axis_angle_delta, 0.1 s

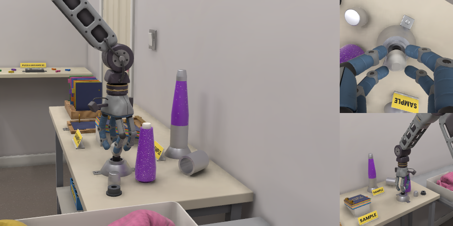R 780 8 79, 0 0 -100, -42 91 0, 26, tips 18 -21 147, 18 21 146, -18 21 146, -18 -21 147. Camera 521 -1115 439, 34 91 -22, 94 -34 4

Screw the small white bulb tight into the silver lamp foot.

position: 0.0 0.0 0.0; rotation: 0.00 0.00 1.00 10.5; gripper: 2.6; thumb: 0.0 -0.1 0.0; index: 0.0 0.0 0.0; middle: 0.0 0.0 0.0; ring: 0.0 0.0 0.0
